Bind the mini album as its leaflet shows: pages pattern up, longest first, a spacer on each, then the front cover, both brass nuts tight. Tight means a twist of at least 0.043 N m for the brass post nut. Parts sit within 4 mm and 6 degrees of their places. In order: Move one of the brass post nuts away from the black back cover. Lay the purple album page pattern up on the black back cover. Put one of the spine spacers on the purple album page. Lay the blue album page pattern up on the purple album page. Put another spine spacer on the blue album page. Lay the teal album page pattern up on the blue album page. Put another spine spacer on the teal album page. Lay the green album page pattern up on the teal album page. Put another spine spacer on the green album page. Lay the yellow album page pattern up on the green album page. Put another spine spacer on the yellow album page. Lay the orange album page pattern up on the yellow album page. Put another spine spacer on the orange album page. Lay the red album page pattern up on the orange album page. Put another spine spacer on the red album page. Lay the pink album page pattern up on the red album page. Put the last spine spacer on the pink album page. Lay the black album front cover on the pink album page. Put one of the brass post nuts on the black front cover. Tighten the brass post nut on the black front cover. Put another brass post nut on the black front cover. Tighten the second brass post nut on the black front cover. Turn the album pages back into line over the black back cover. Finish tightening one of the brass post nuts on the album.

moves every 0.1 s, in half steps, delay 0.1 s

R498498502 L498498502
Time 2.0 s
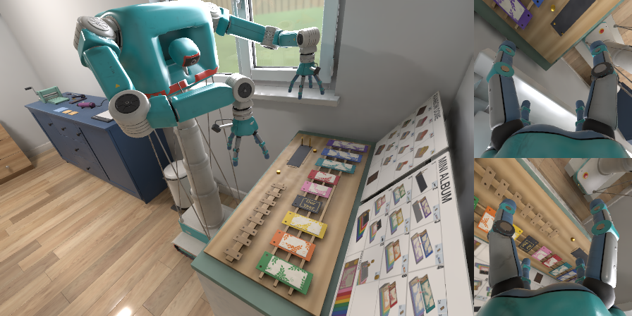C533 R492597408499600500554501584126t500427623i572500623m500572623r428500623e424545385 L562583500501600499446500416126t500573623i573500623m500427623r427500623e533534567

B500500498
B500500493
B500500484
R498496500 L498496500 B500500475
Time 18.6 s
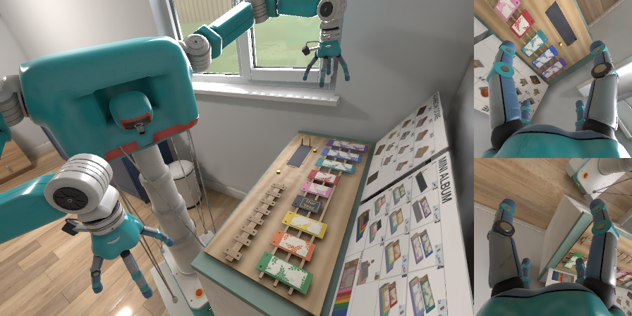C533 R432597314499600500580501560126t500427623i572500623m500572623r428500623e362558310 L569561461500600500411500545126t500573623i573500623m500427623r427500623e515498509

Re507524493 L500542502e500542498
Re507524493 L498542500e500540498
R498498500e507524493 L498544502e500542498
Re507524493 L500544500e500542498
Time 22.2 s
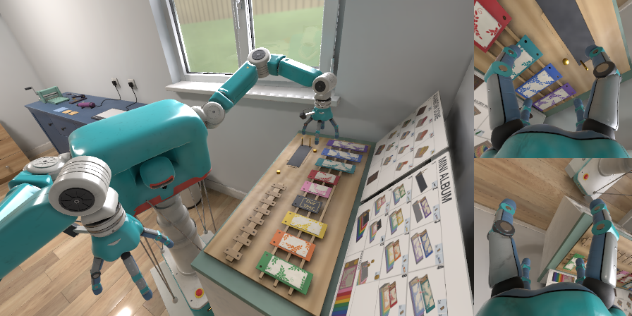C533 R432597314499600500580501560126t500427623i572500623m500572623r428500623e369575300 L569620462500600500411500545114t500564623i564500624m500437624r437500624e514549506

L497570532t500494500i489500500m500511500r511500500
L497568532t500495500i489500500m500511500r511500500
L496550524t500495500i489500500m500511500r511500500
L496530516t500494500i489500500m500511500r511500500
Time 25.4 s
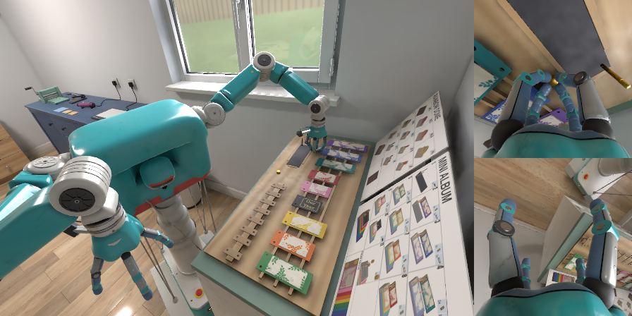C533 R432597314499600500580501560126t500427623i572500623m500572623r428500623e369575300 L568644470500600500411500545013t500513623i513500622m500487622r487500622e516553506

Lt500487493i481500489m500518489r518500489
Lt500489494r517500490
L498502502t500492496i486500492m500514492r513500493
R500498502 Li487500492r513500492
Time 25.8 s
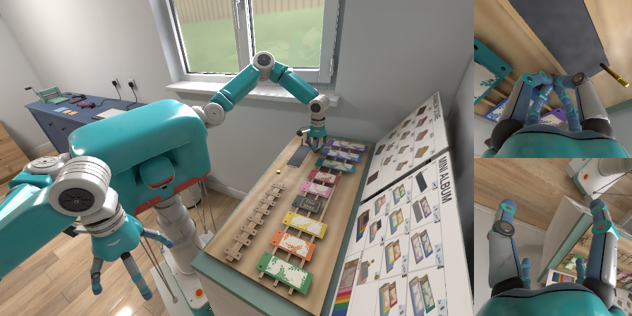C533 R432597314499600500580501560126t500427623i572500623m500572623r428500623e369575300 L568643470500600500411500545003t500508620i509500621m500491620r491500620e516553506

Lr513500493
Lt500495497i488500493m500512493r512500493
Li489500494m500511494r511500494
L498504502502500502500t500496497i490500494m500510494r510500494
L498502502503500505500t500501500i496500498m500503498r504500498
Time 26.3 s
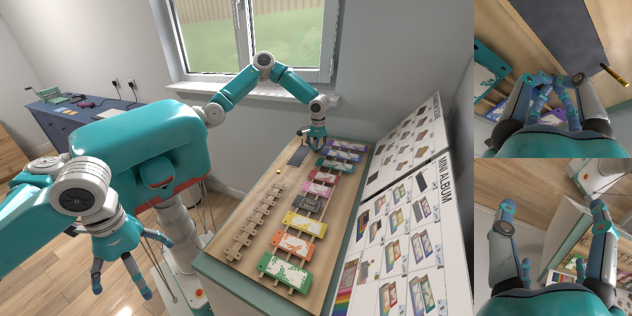C533 R432597314499600500580501560126t500427623i572500623m500572623r428500623e369575300 L568643470500600500411500545004t500508620i509500621m500491620r491500621e516553506

L498502502505500507500t500508502i505500501m500494501r495500501
L498502502507500509500t500511504i510500503m500490503r490500503
L498500502505500507500t500511503i511500503m500488503r489500503
Lt500506502i513500504m500487504r489500503
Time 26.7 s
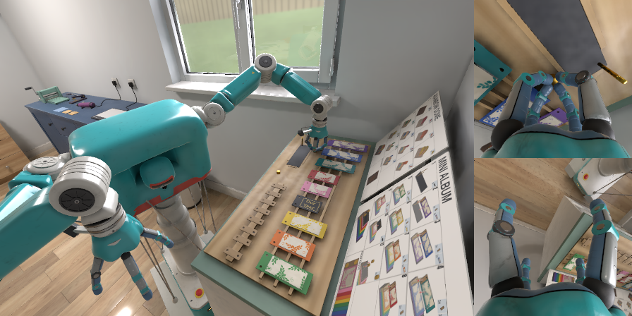C533 R432597314499600500580501560126t500427623i572500623m500572623r428500623e369575300 L568643471495600504411494545016t500517623i511500620m500487621r486500622e518555505

Lt500501500i513500504m500494502r496500501
Li513500504m500499500
Li502500501r501500500
Li497500500m500502500
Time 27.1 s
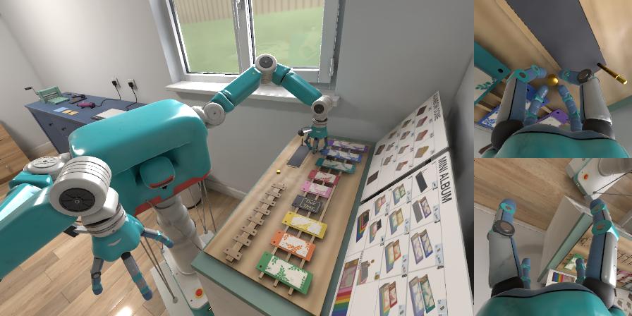C533 R432597314499600500580501560126t500427623i572500623m500572623r428500623e369575300 L568643471495600504411493545027t500519623i524500624m500479623r480500623e518556505

Li496500499m500501500
L500498500i497500499
hold
hold
L500502500
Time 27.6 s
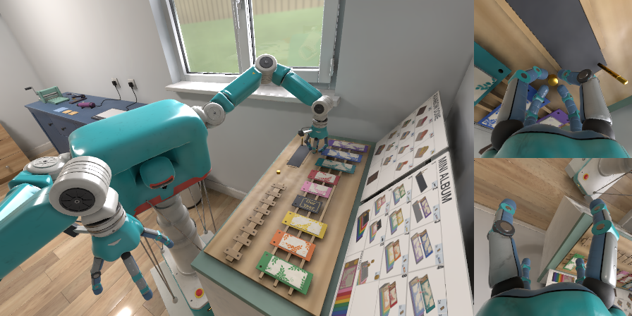C533 R432597314499600500580501560126t500427623i572500623m500572623r428500623e369575300 L568643471495600504411493545026t500519623i520500623m500480623r481500623e518556505

L500504502
L500502502
hold
hold
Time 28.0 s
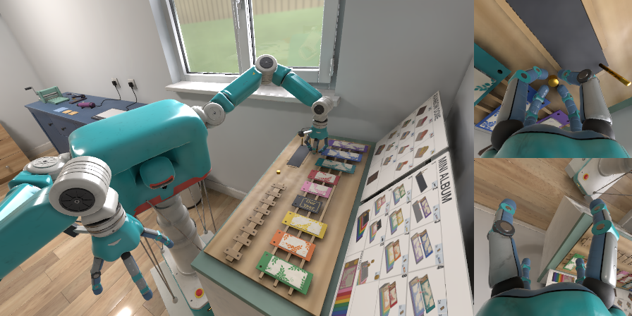C533 R432597314499600500580501560126t500427623i572500623m500572623r428500623e369575300 L568644470495600504411493545025t500519623i520500623m500481623r481500623e519556505

Lt500499500i498500500m500501500r502500500
Lt500495500i495500500m500505500r505500500
Li495500500r506500500
Lt500495500i495500500m500505500r506500500
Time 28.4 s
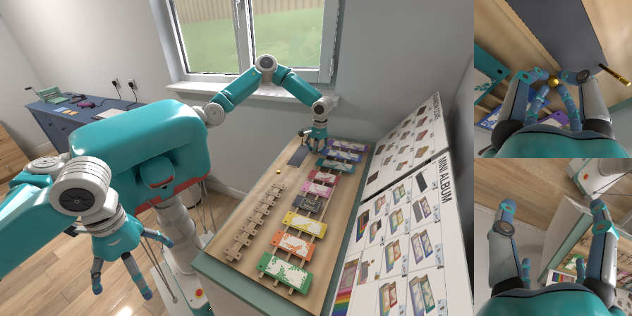C533 R432597314499600500580501560126t500427623i572500623m500572623r428500623e369575300 L568644471495600504411493545020t500517623i517500623m500483623r483500624e519556505

Lt500495500i495500500m500505500r506500500
Lt500495500i494500500m500505500r506500500
Lt500499500i499500499m500503500r501500499
Lt500496498i494500497m500506497r507500496
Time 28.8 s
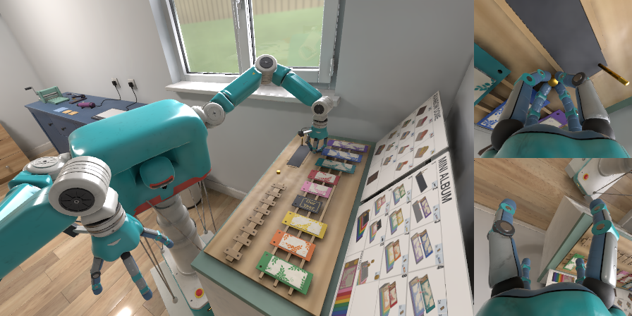C533 R432597314499600500580501560126t500427623i572500623m500572623r428500623e369575300 L568644471494600504411493545013t500513624i514500625m500487624r487500625e519556505

Lt500493496i489500494m500510494r512500493
Lt500492496i488500494m500510494
Li489500494
hold
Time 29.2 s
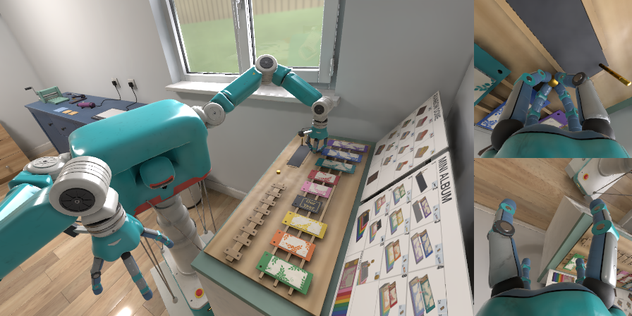C533 R432597314499600500580501560126t500427623i572500623m500572623r428500623e369575300 L568644470495600504411493545011t500513623i513500623m500488623r488500623e519556505

hold
L498488502
L498476502498500498500
L502462502497500495500
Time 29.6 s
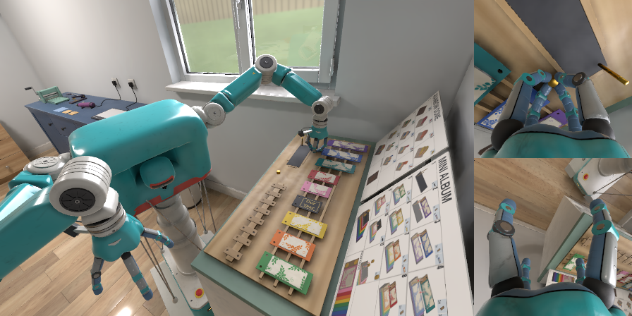C533 R433597314499600500580501560126t500427623i572500623m500572623r428500623e369575300 L568643471495600504411493545011t500513623i512500623m500488623r488500623e518556505

L504458503495502493500
L509464507495510493500
L512474512497518495500
L523482522498530500500
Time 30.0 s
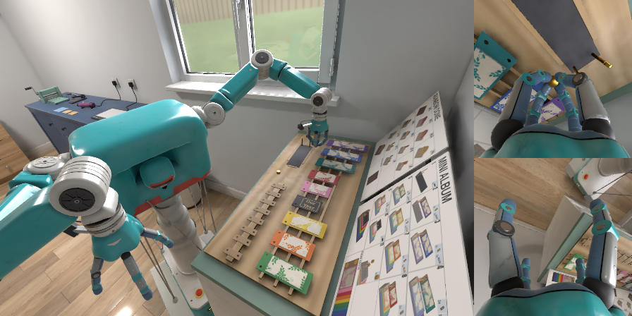C533 R432597314499600500580501560126t500427623i572500623m500572623r428500623e369575300 L570636471499600501413499550011t500513623i512500623m500488623r488500623e515551506

L532484531498540500500
L528490531500542500500
L522496530500542500500
L517502533500546500500
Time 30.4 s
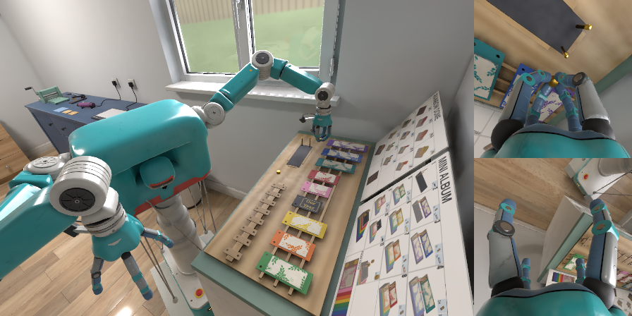C533 R432597314499600500580501560126t500427623i572500623m500572623r428500623e369575300 L575633477500600501431499572011t500513623i512500623m500488623r488500623e515552506

L514508541500552500500
L512510542500554500500
L510512538500552500500
L508512529500542500500
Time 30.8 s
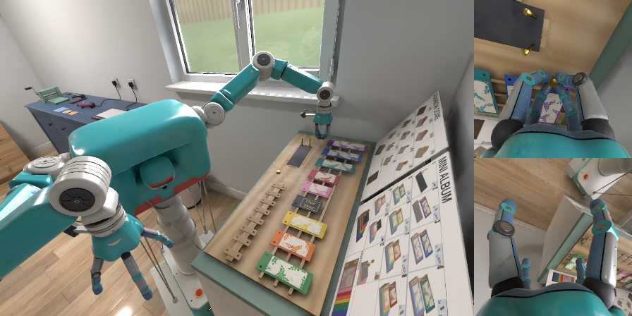C533 R432597314499600500580501560126t500427623i572500623m500572623r428500623e369575300 L579636485500600500462500592011t500513623i512500623m500488623r488500623e516553506

L503510519500528500500
L502512512500514500500
L501516508
L499520504
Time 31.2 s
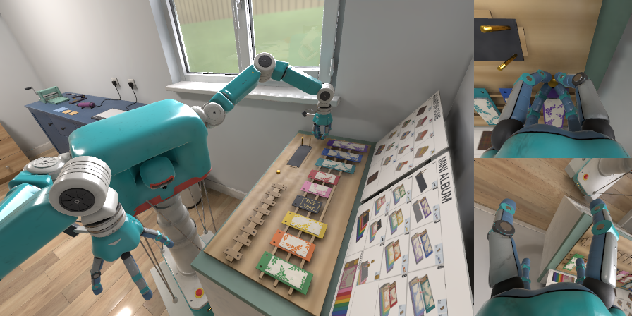C533 R432597314499600500580501560126t500427623i572500623m500572623r428500623e369575300 L580639489500600500479500598011t500513623i512500623m500488623r488500623e516554506

L500520502
L500518502
L500514502
L498508500
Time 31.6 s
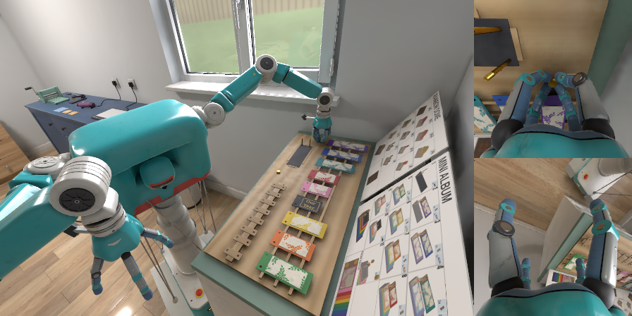C533 R432597314499600500580501560126t500427623i572500623m500572623r428500623e369575300 L580643489500600500479500598011t500513623i512500623m500488623r488500623e518556506

hold
Lt500493496i490501495m500508496r511501495
L500496502500502500500
hold
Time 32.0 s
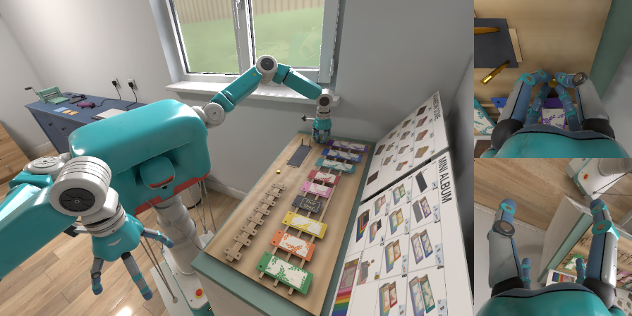C533 R432597314499600500580501560126t500427623i572500623m500572623r428500623e369575300 L580644489500600500479500598011t500513623i512500623m500488623r488500623e518557506

hold
L500500500
hold
hold
L498500502
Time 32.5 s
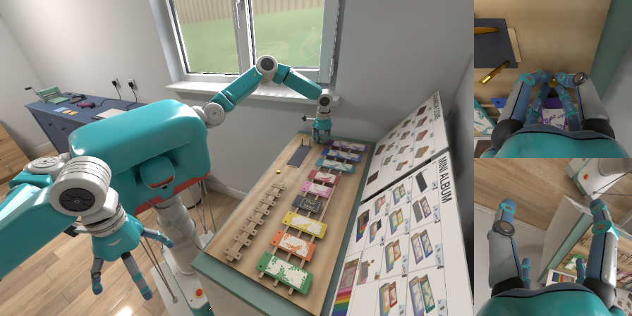C533 R432597314499600500580501560126t500427623i572500623m500572623r428500623e369575300 L580644489500600500480500598011t500512623i512500623m500488623r488500623e518557506

hold
hold
Lt500497498i495501498m500504498r505501497
Lt500501500i499500500m500501500r501500500
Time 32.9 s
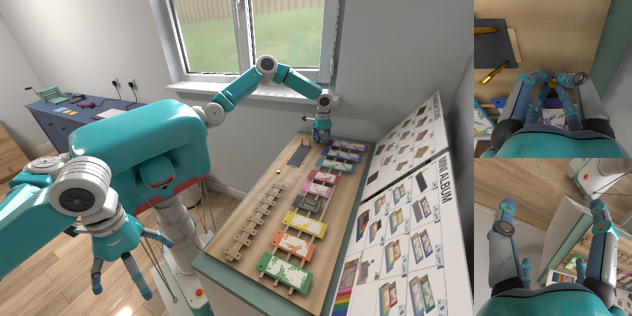C533 R432597314499600500580501560126t500427623i572500623m500572623r428500623e369575300 L580644489500600500480500598011t500512623i512500623m500488623r488500623e518557506

Lt500501500i501500500m500499500r499500500
Lt500503500i503500500m500497500r497500500
Lt500504500i504500500m500496500r496500500
Lt500508500i508500500m500492500r489500500
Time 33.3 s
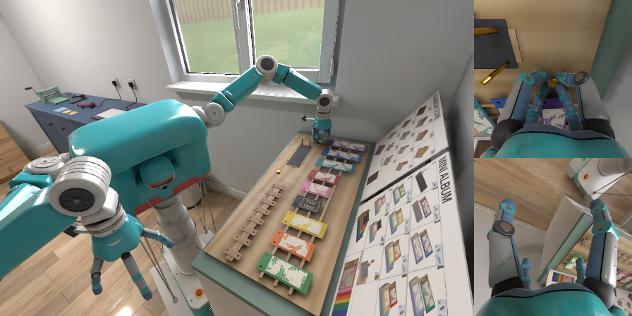C533 R432597314499600500580501560126t500427623i572500623m500572623r428500623e369575300 L580644489500600500480500598015t500515623i514500623m500486623r487500623e518557506

Lt500515500i519500499m500484500r479500499
Lt500521500i529500498m500473499r469500498
Lt500525500i534500498m500464498r461500496
L500498500t500526500i528500500m500457495r471500499
